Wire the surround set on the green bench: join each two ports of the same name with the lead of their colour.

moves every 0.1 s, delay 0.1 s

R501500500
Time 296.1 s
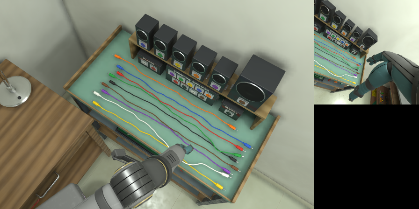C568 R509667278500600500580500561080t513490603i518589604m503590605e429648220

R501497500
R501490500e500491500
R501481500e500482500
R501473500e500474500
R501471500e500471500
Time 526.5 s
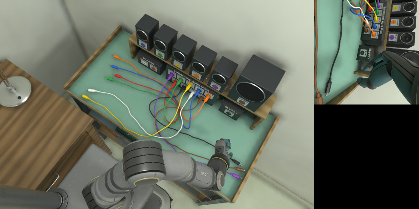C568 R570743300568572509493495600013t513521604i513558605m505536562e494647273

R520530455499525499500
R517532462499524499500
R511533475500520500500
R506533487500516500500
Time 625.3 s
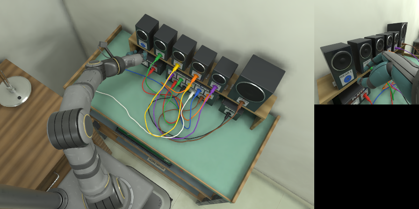C568 R483715392516560579599488489013t512521604i513558605m505536562e450647293

R473520512502474501500
R475523511502474501500
R476526511501474502500
R477528510500473502500
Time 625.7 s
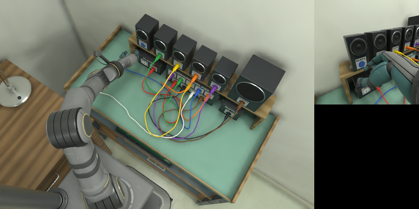C568 R473722396493557582598488517013t512521604i513558605m505536562e450648294

R478530510499473502500
R480531509499473503500
R481533509498474503500
R482533509498474503500
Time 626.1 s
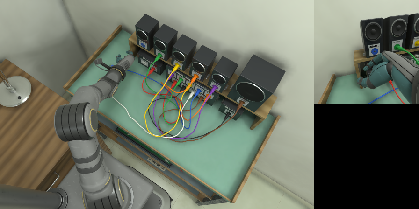C568 R465731399469558576589490544013t512521604i513558605m505536562e452650298

R482534510497474503500
R483534510496473503500
R483533510496473502500
R484533510495474502500
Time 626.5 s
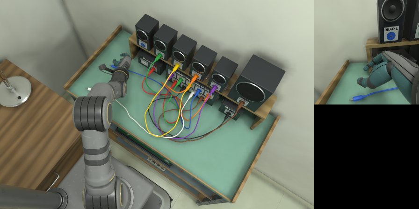C568 R458743402448559562574494567013t512521604i513558605m505536562e460656306

R485534509495474501500e531530520
R488534508495475501500e531532519
R493533506496477500500
R498531504496481500500
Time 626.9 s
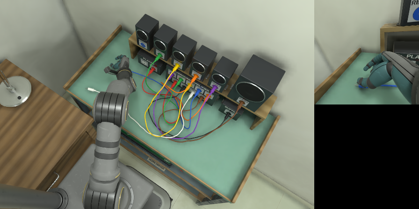C568 R453754404433561542552500585013t512521604i513558605m505536562e470665312

R501526502497487499500
R501520500
R501512500
R501506499
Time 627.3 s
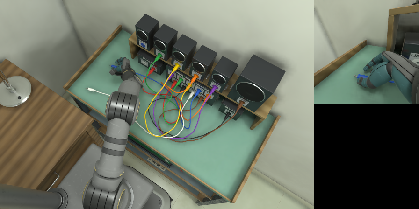C568 R453762405428563530540502592013t512521604i513558605m505536562e476673316

R501502500
hold
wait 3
R501503499t500503500i500497500
R501505499t500505500i500495500
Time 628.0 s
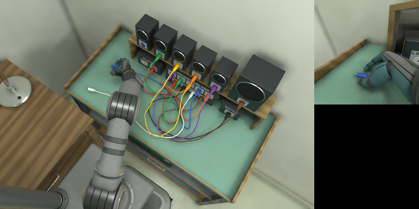C568 R453763405428563530540502592013t512521604i513558605m505536562e477675317

R500505499
R500503499t500504500i500495500
Rt500504500i500495500
R501500499499500500500t500504500i500495500
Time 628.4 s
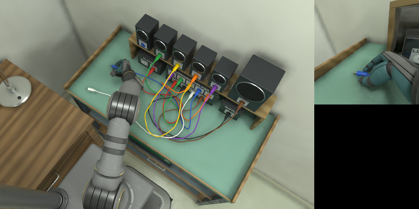C568 R452765405428563530540502592006t513526604i513553605m505536562e477676317

Rt500504500i501495500
Rt500501499i500498499
Rt500506498i501493497m500500499
Rt501511496i502489495m500500497
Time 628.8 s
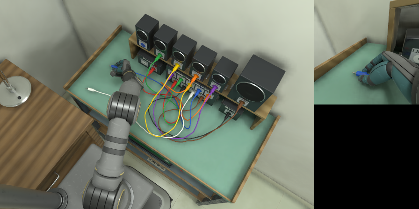C568 R453765405428563529540503592003t513528605i513550606m505536562e477676317

Rt501512496i502489496
Rt500507498i501494498m500500497
Rt500506498i500496499m500500497
R501497500500502500500
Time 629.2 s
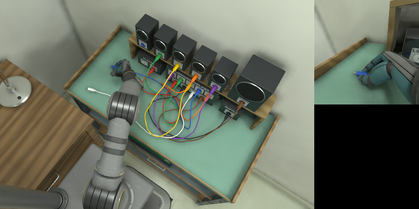C568 R453765405428563529540503592002t513528604i514549605m505537560e477676317

R500493499500505500500m500500497
R499487495500510500500t500505499
R498482489500514499500
R497482479500519499500
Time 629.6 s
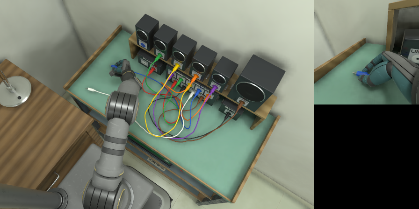C568 R453763404430563532544503590002t513529604i513550605m505537556e475674316

R496485470499522499500
R495488462499525498500t501507498i501493498m500501498
R496489459499526498500t501508497i501492497
R496490457499526498500t502510497i502490497
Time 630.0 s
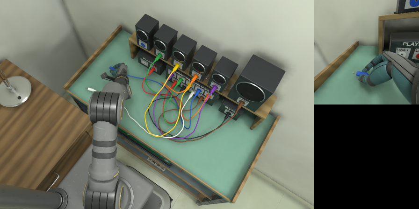C568 R451758397439564546562503578002t513528604i513549605m505537556e465664312

R496490457499526498500t502511496i502489496m500500498
R496490458499526498500t502512496i502488496
R496490460499526498500
R498489464499526498500t501512496
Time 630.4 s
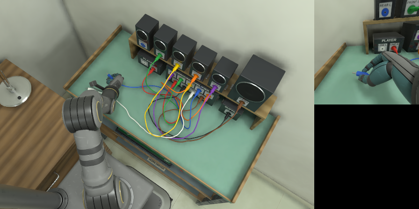C568 R450755384455566561582502558002t513529604i514549605m505538553e452656305

R500487469499526498500i502488495
R502485476499526499500
R505482482499526499500
R508480489499526499500
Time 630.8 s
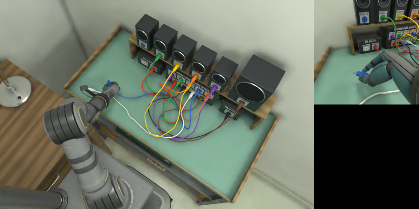C568 R450751375475567570594501533002t513529604i513548605m505538553e445652297

R510478494499526499500
R514475501499526499500
R516473506498526499500t502511497i502490497
R519472511498526499500t501506498i501494498
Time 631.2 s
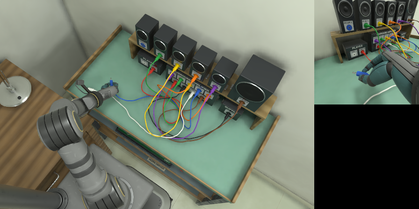C568 R454744372496567574600499505002t513529604i513548605m505538553e443650294

R520471514498526499500t501505499i500496499
R521470515499525499500m500500501e499506508
R521470516499525499500
R521469516499525499500i501494498m500500502
